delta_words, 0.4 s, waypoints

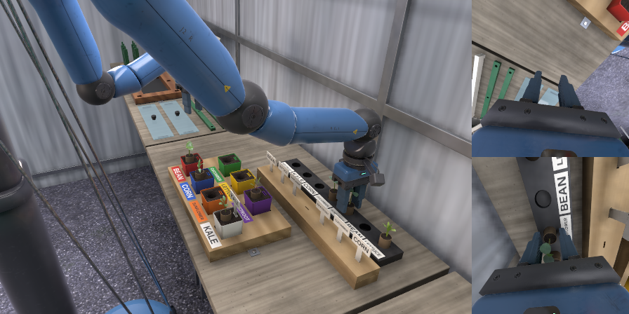R 284 560 717, 1 100 0, -92 0 -39, 35. L -150 455 1118, 0 100 0, -73 0 -68, 35. Base. Camera 1457, -1 50 86, 100 1 0

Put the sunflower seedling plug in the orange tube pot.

R right 0 close 4 L right 0 B500500500
